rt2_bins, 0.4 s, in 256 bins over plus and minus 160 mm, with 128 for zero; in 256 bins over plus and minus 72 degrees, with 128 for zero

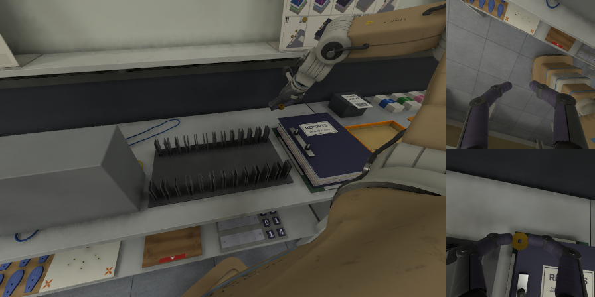R 428 -583 111, 45 -23 -87, -33 -94 8, 21, tips 0 -20 130, 0 18 130. L 318 409 223, 0 0 -100, 0 -100 0, 30, tips 0 24 146, 0 -23 147. Base. Head -37 46. Camera 93 -49 481, 56 -41 -72, -60 -80 0

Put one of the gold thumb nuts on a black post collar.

0 80 127 133 129 128 121 244 128 128 128 128 127 128 128 128 128 128 128 128 194 128 128 128 128 128 128 128 128 128 128 128
